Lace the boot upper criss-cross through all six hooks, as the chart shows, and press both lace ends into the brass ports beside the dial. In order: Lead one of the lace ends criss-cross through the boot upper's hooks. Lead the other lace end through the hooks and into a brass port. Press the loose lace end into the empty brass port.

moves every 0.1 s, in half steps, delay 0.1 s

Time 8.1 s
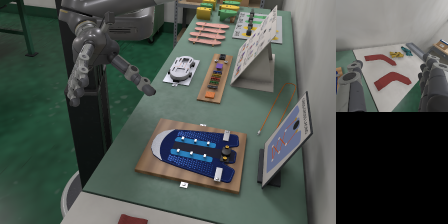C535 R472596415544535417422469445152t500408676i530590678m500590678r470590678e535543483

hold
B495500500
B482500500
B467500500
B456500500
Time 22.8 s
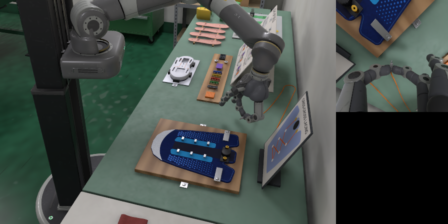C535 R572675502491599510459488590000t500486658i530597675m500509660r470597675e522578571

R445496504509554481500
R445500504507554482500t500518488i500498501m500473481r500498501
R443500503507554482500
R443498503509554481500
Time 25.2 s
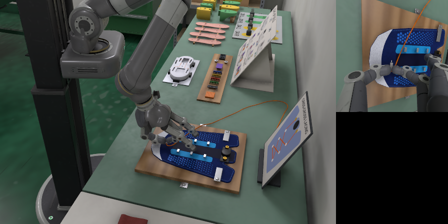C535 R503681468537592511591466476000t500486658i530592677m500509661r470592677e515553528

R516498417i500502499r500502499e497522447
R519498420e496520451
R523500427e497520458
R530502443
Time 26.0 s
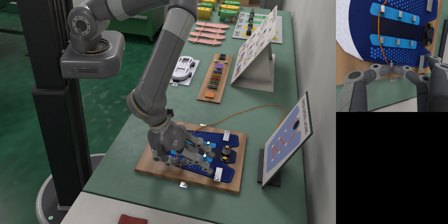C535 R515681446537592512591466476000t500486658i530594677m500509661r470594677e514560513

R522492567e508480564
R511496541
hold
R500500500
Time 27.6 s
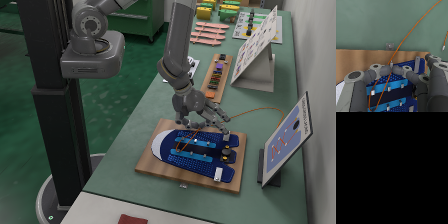C535 R536681494537592511591466475000t500486658i530595677m500509661r470595677e513549558

R539498470e512514482
R520494441
R501492423
R487492414
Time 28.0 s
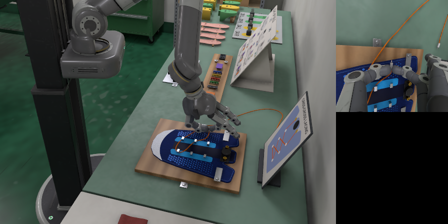C535 R541681486537592511591466475000t500486658i530595677m500509661r470595677e515551554

R473494409e512518427
R464498409e511522425
R463500409e506520423
R467500410e501520423
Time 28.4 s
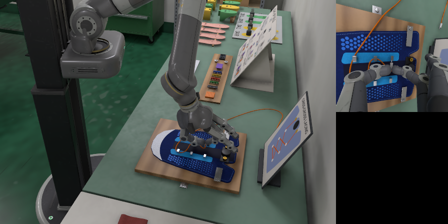C535 R535680466537592511591466475000t500486658i530595677m500509661r470595677e517555538

R474502411e498522425
R483504411t500509495m500485491e497526427
R490506417e495528434
R499506428e496528445
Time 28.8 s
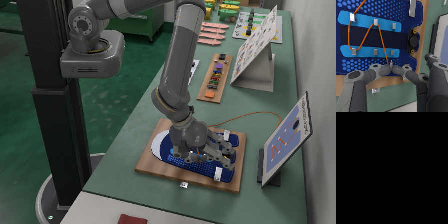C535 R530681443537592512591466475000t500486659i530595677m500509661r470595677e516562517

R522504460
R541500495497502499500
R543494534
R537492565
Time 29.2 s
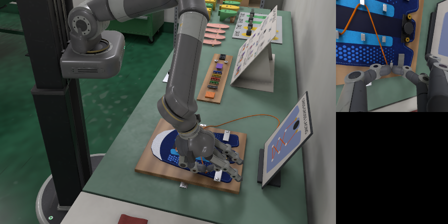C535 R537681441538592511591466475000t500486659i530595677m500509661r470595677e517563516

R535492581
R537492589e508480577
R537496591e504482579
R535498590e500482574
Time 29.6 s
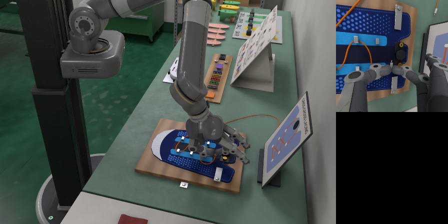C535 R545679460538592510590466474000t500486659i530595677m500509661r470595677e518558533

R526500589e495484570
R519498583502498499500e491482565
R512478562
R506452539
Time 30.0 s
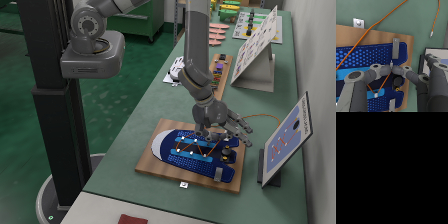C535 R549679477538592511590466475000t500486659i530595677m500509661r470595677e517555545

R501432522
R501424508t500510494m500484490
R507428491t500512493i500500499m500481488e474466511
R513440470t500514491m500479485r500500499
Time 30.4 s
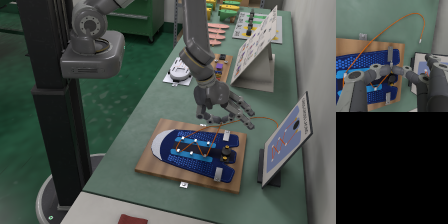C535 R550663480538592511590465475000t500486659i530595677m500509661r470595677e510545552

R521464443t500515490m500476483
R526484419i500499500m500477484r500499500
R518502407501502502500t500511493i500497502m500482488r500497501
R508512407501504502500t500509494i500498501m500485491r500498501e524536426
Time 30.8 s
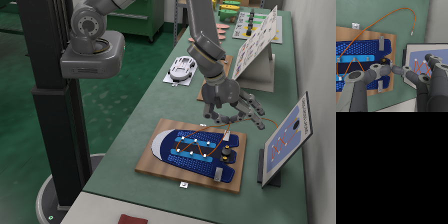C535 R554657466537592511591466475000t500486659i530594676m500509661r470594676e510544545

R500530410500506500500t500511493i500499501m500482489r500499500e523544429
R496546417500506500500t500513492i500501500m500480487r500501500e520550426
R485550421500506500500t500514491i500502499m500477485e513548431
R471548428500508500500t500516489m500475482r500502500e507542436
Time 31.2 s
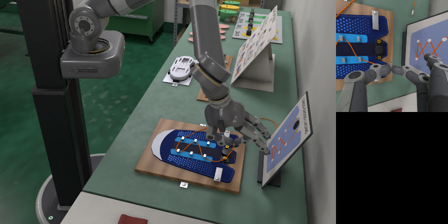C535 R554664447536593511590468471000t500486659i530593677m500509661r470593677e515554528

R453546448500508500500t500517488m500473480e503530451
R442548471500508500500t500518487m500472478e501520467
R436544489500506500500t500517488m500474480r500499500e502516480
R438538499500504500500t500514491i500497501m500478485r500498501
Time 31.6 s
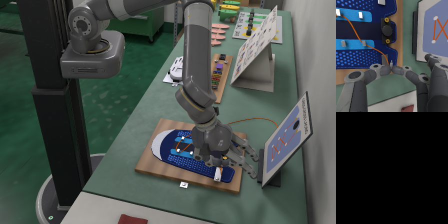C535 R541676436537593510588469465000t500486659i530594676m500509661r470594677e516562515

R452532510500504500500t500510493i500495502m500483489r500496501
R468526523500504500500t500509494i500497501m500485490r500497501
R482520530501504502500i500501500r500499500
R490514526r500502499
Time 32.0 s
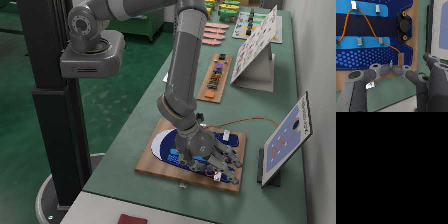C535 R533682440537593509587469463000t500486659i530591678m500509661r470591678e517563516

R494508516
hold
Rt500510494i500501499m500484490r500502499
Rt500509494m500485490
Rt500507496i500501500m500489493
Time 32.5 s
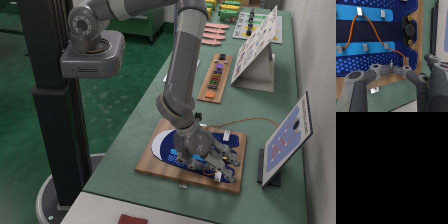C535 R532683442536593509587469462000t500486659i530594676m500509661r470594676e517563517

Rt500502499m500496498r500499500
Rt500499500i500499501m500501500
Rt500498500m500502500
Rt500496500m500504500
Rt500494500m500505500
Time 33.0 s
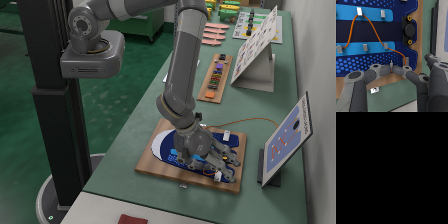C535 R533683442536593509587469462001t500486659i530594677m500510661r470592677e517563517

Rt500489500i500515492m500509499r500513494
Rt500489500i500523487r500522488
Rt500490500i500523486m500505499r500520489
Rt500492500i500516489r500516490
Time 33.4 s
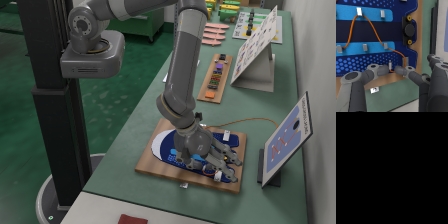C535 R533683442536593509587470462017t500478657i530609669m500518661r470607670e517563517

R498498501i500511491r500512492
R496474502t500496501r500510492
R496448502497498499500t500498501i500505496r500507494e490470517
R500446509492478501500t500505501e495474528
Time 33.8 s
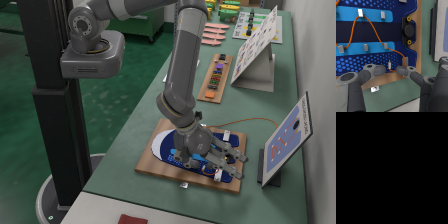C535 R532679442536593509588469463023t500472657i530623659m500519660r470622660e516559519

R509460520486456502500t500506501e501486532
R514474533484446503500t500506500e506492543
R519478544484444503500e507494551
R522480549482444499500e505492557
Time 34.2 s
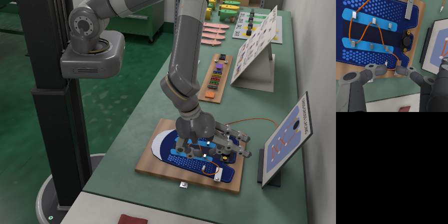C535 R534671448532594510595468497018t500477658i530625657m500519660r470624657e517556529

R523482549481444497500e503490557
R526482550481444495500e501490556
R531482550482444495500e499492557
R533486551482444493500e498496555
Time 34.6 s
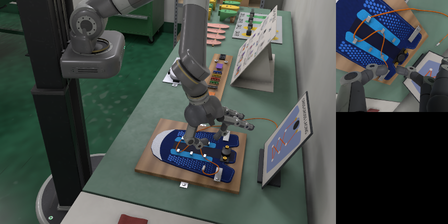C535 R539667458530595509587469537017t500478658i530625657m500519660r470624657e517554539

R535488550482444493500e498498555
R537490549482444495500
R536494548482444495500
R540498548487444501500
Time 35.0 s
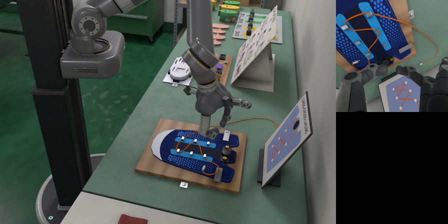C535 R547664469531595509561473575017t500478658i530625657m500519660r470624657e516554551

R545500548491442508500
R549502548492442512500e509526531
R551502547492444512500e511530530
R553502547492442512500e510528524
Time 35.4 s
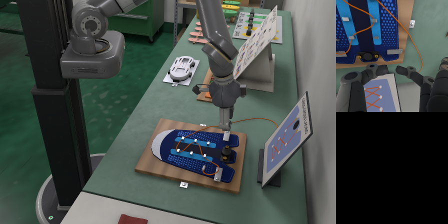C535 R558664481519597513517484597017t500478658i530625657m500519660r470624657e518559560

R554502544492442512500e511528519
R554502540492444512500
R555502537490444513500
R556506532485446515500
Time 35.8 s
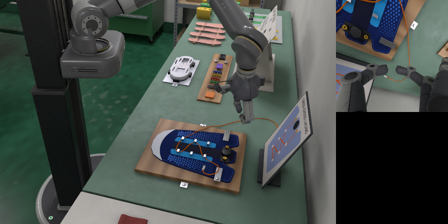C535 R568664490506599513479489597017t500478658i530625657m500519660r470624657e520564563

R555508531481448517500
R555510531479448518500
R554512529478448519500
R556516524477448517500
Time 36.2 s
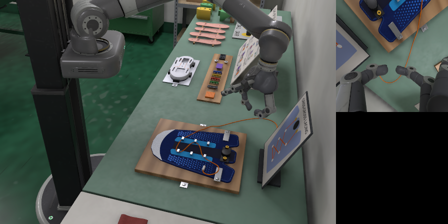C535 R580666497489599498441495581017t500478658i530625657m500519660r470624657e522574568

R557518521479448516500
R558522512475450517500
R559524505471452515500
R555528500472458510500
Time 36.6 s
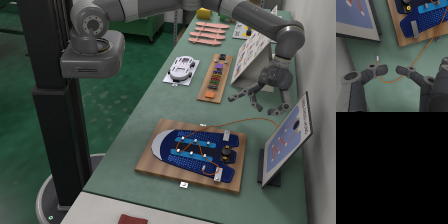C535 R594670500480594471412497548017t500478658i530625657m500519660r470624657e525591571

R544526496475468509500
R527516492485482505500
R512506493493492499500
hold
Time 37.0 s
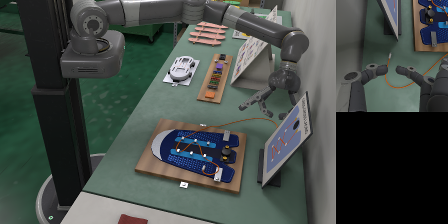C535 R603675499482587453404496529017t500478658i530624657m500519660r470624657e525599572

hold
hold
hold
R495520489499502503500
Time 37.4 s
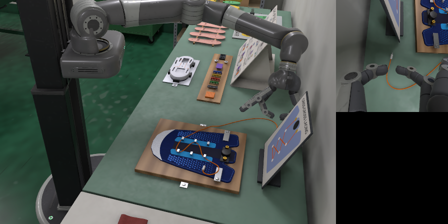C535 R603675499484587453404498528017t500478658i530625657m500519660r470624657e525599572

R495542478501502506500
R494554470502502506500
R492550471502502506500
R490542478
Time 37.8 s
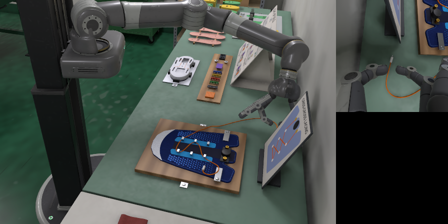C535 R601684494480586454405494530017t500478658i530625657m500519660r470624657e527605565

R493532484
R494518492
hold
hold
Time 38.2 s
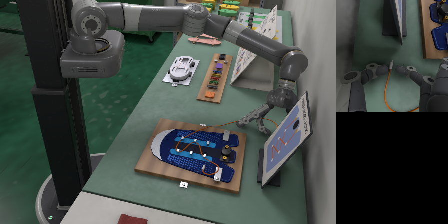C535 R600689491479586454405493530017t500479657i530624657m500519660r470625657e527607564

Rt500502501m500495500
hold
Rt500503501m500495500
Rt500503501m500495500
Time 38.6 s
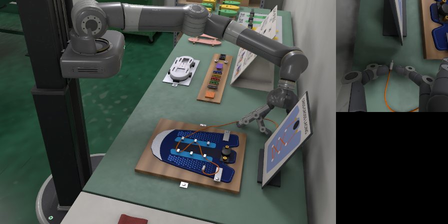C535 R600689491479586454405493530011t500480657i530624657m500515660r470625656e527607564

Rt500503501m500495500
Rt500503501m500495500
Rt500504500m500494499
Rt500504500
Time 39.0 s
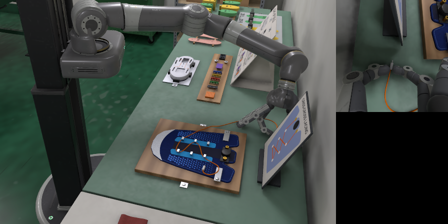C535 R600689491479586454405493530002t500483658i530624657m500509660r470625656e527607564

Rt500504500m500497500
Rt500502499m500495497r500499501
Rt500508495i500497503m500485490r500493506
Rt500514491i500493506m500476482
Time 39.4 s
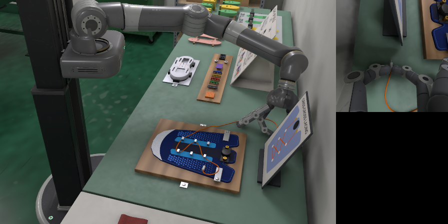C535 R600689491479586454405493530001t500485658i530624657m500509661r470625656e527607564

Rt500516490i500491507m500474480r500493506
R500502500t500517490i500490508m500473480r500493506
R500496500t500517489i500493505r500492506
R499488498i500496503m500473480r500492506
